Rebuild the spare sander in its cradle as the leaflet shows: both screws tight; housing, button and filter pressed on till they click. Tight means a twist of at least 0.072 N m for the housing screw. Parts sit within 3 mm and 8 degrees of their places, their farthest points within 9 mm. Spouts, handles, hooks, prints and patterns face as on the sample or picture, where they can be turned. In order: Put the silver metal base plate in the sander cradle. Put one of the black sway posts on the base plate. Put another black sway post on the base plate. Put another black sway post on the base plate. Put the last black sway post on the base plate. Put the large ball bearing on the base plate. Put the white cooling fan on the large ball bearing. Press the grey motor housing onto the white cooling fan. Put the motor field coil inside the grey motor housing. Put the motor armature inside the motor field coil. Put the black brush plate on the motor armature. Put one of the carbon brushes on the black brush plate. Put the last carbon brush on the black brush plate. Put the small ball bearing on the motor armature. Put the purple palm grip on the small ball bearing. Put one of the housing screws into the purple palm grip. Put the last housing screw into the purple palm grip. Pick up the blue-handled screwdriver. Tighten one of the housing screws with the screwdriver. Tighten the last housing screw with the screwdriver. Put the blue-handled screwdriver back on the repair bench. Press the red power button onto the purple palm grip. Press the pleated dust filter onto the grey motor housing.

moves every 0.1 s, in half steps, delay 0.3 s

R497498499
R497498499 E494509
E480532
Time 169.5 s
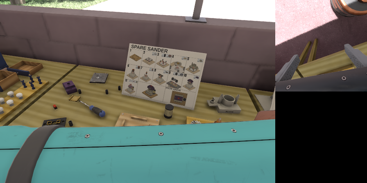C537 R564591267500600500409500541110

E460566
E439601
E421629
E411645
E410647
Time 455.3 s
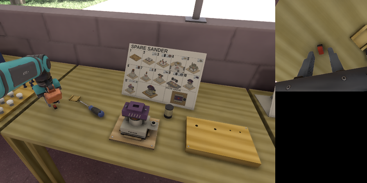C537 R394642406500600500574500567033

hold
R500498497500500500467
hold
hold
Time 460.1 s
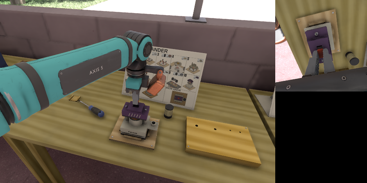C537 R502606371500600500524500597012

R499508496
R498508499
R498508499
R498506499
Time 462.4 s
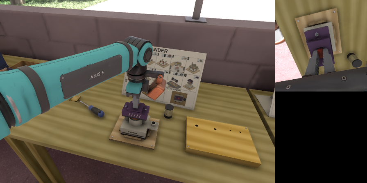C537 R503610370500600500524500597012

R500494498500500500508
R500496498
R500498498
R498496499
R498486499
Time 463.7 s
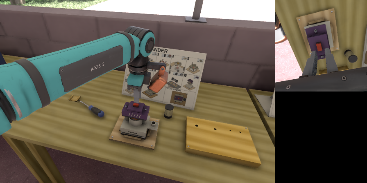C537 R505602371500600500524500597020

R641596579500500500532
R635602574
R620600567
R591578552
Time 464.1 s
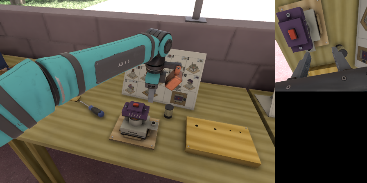C537 R522609382499600500524500597061

R562556534
R533530519
hold
hold
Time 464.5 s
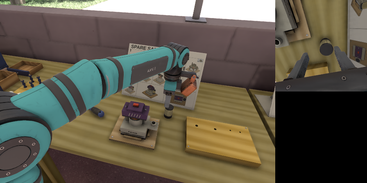C537 R541624392499600500524501597062

hold
hold
R498508500500502498500
R498518500
R498522500
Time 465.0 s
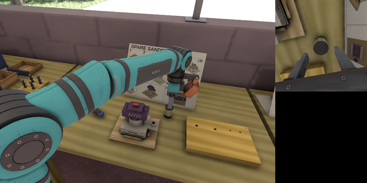C537 R544627393499600500524500597062

R498524499
R498526499
R498534499
R498534499
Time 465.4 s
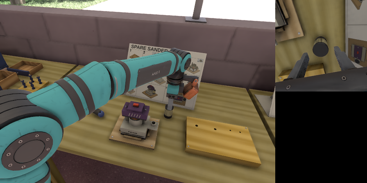C537 R544630394500600500525500597062

R498528500
R498514499
hold
R498500499
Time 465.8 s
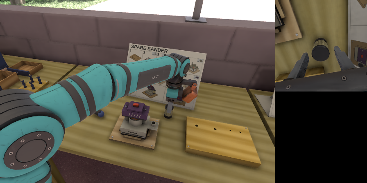C537 R544635394500600500525500597062

R498498499500500500460
R498498500500500500460
R498498500500500500460
R498498499500500498460
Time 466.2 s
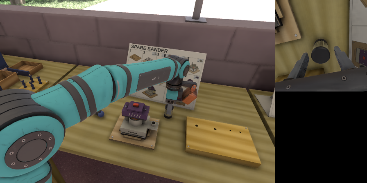C537 R544636393500600500525500597062

R498498499
hold
hold
hold
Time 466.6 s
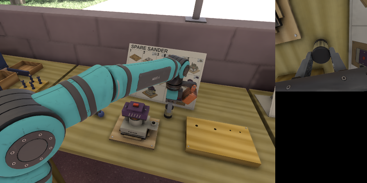C537 R544636394500600500525500597040

hold
R498486499
R499470494
R500440475
R498414451
R491392416
R475386387
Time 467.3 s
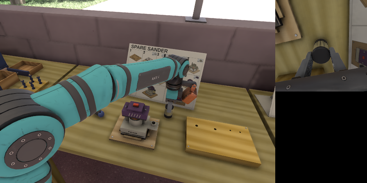C537 R544635393501600500525500597040

R442398377
R408416383
R387446413500500502500
R387472444
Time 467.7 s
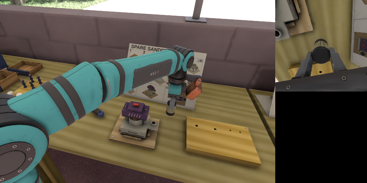C537 R543621383501600500525500597040

R410500471
R437516487
R466528494
R483528498
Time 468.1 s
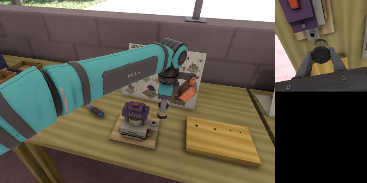C537 R528611368501600500525499597040

R493522498
hold
hold
hold
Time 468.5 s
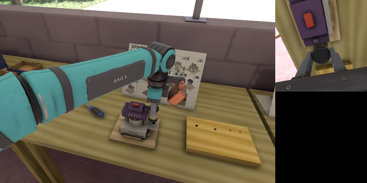C537 R521614366500600500525500597040

hold
R499500496
R500502494
R502506493
R502506493
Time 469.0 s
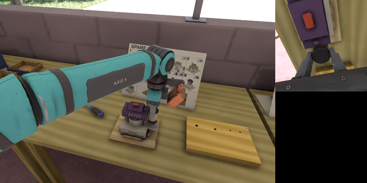C537 R520616366500600500525500597040

R501508496
R499510496
R498510499
R498510499
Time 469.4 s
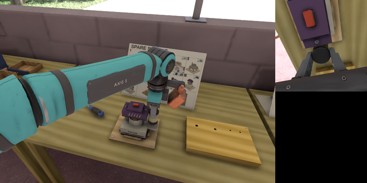C537 R521617365500600500525500597040

hold
hold
hold
R498502500
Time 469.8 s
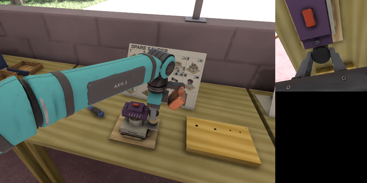C537 R521618365500600500525500597040

R498498500
hold
R496498501
hold
R496500501
R498502499
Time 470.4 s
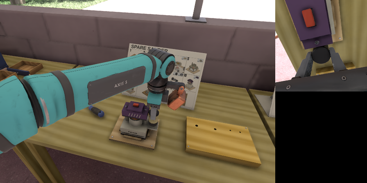C537 R521618365500600500525500597040

R498504499
hold
hold
R498500499
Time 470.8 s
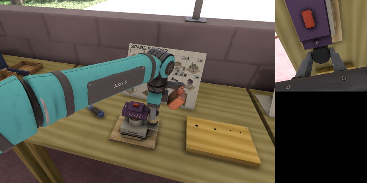C537 R521618366500600500525500597040

R500498498
R500496498
hold
R497498497
R497500497
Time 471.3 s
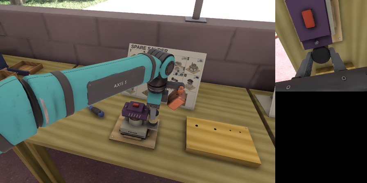C537 R521618366500600500525500597040

R498502499
R498504499
hold
hold
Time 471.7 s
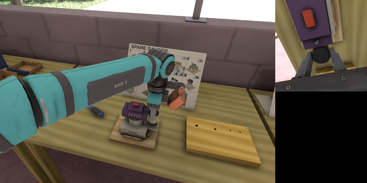C537 R521618365500600500525500597040

R498502500
R498498500
hold
R498498500
hold
R498500500
R498502499
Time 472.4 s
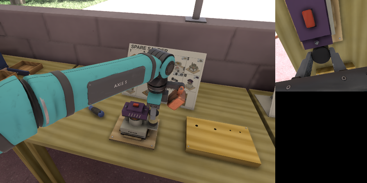C537 R521618365500600500525500597040

R498504499
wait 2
R498500499
R500498498
R499496496
hold
R497498497
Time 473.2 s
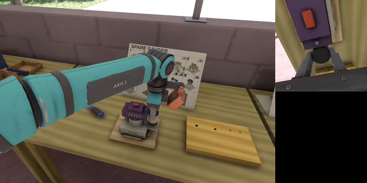C537 R521618366500600500525500597040

R497500497
R498502499
R498504499
hold
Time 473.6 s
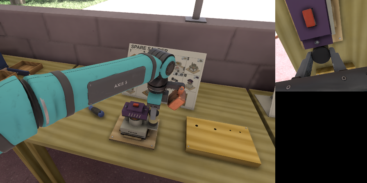C537 R521618365500600500525500597040

hold
R498502500
R498498500
hold
R500498502
hold
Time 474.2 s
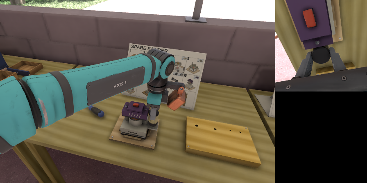C537 R521618365500600501525499597040

R500500500
R498502499
R498504499
hold
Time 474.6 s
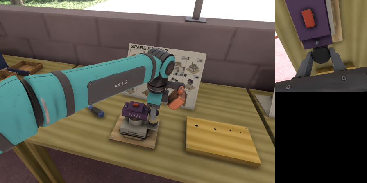C537 R521618366500600500525500597040

hold
R498500499
R498496499
hold
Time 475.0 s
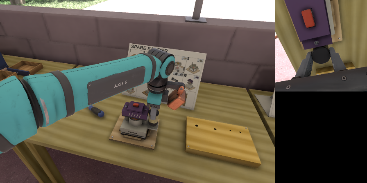C537 R521618366500600500525500597040

R495496497
R495498497
R495500497
R498502499
R498504500
hold
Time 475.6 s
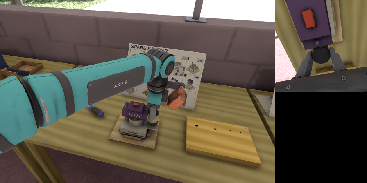C537 R521618365500600500525500597040

hold
R500502498
R500498498500498500500
hold
R501498498
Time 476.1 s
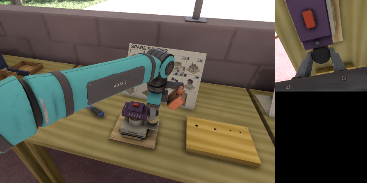C537 R521618365500600500525500597040

hold
R500500498
R498502499
R498504499
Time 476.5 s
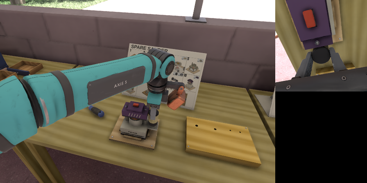C537 R521618365500600500524500597040

hold
hold
R500500500
R500496500
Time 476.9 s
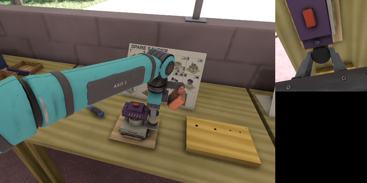C537 R521618365500600500524500597040

R502496500
R503496497
hold
R500498498
R498502499
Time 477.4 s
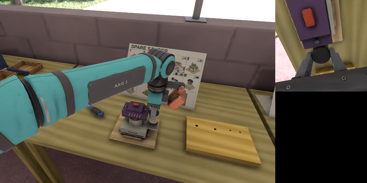C537 R521618365500600500524500597040

R498504499
R498504499
hold
hold
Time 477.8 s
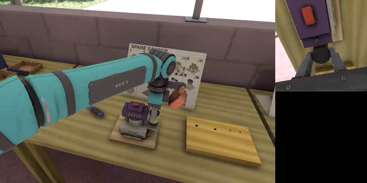C537 R522618365500600500524500597040

hold
R498504499
R498510499
R498522499
R500530500
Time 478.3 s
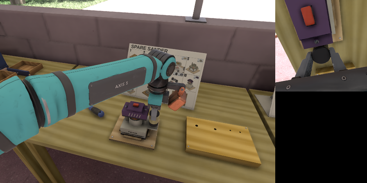C537 R522619365500600500524500597040

R500532500
R500530500
R500530500
hold
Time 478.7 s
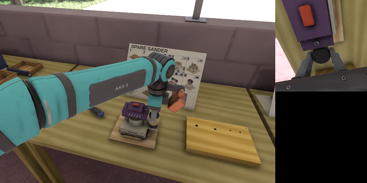C537 R522622365500600500524500597040

R498520499
R498512499
R498504499
R498496499
R498494499
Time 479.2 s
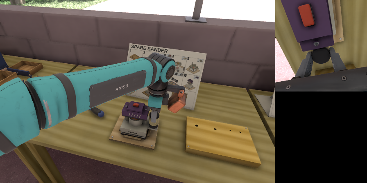C537 R522622365500600500524499597040

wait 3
R498494499500502500510
R498494499500502500508
hold
hold
R498494499
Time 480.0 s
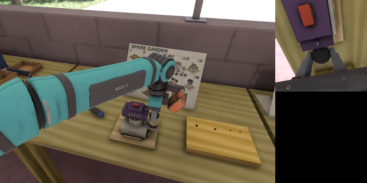C537 R522622365500600501524499597046

R498484499
R498466499
R500444498
R500424498
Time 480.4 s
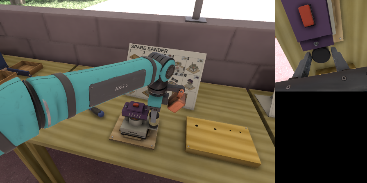C537 R522621365500600500525500597048

R498414499
R498418499
R498436499
R498458499
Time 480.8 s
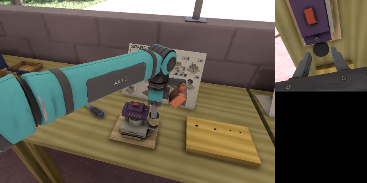C537 R522613365500600500525499597048

R498476499
hold
hold
hold
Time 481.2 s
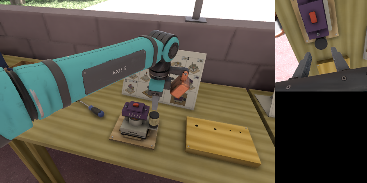C537 R522603365500600500525499597048

hold
hold
hold
hold
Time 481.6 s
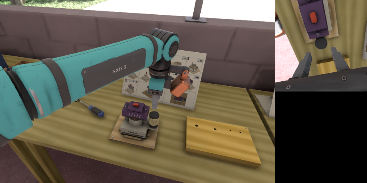C537 R522603365500600500525500597048

hold
hold
hold
hold
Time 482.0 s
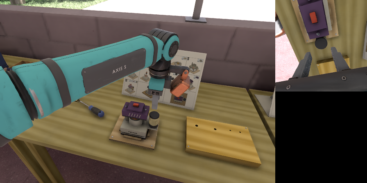C537 R522603365500600500525500597048

done
